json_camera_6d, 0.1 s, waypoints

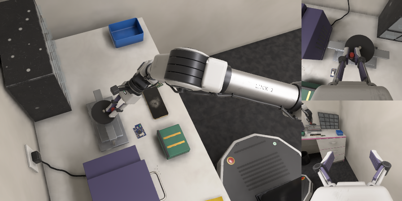R 818 -539 1268, -99 -9 9, 11 -95 30, 96. L -148 41 1091, -65 63 43, -50 -77 38, 15. Camera 1139, 3 -46 -89
{"right": {"position": [0.818, -0.539, 1.268], "rotation": [-0.059, -0.304, -0.951, 0.112, -0.949, 0.296], "gripper": 0.096}, "left": {"position": [-0.148, 0.041, 1.091], "rotation": [-0.574, -0.034, -0.818, -0.503, -0.774, 0.384], "gripper": 0.015}}

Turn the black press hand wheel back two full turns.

{"right": {"position": [0.818, -0.539, 1.268], "rotation": [-0.057, -0.303, -0.951, 0.112, -0.949, 0.296], "gripper": 0.096}, "left": {"position": [-0.144, 0.015, 1.104], "rotation": [-0.580, -0.036, -0.814, -0.495, -0.777, 0.388], "gripper": 0.012}}
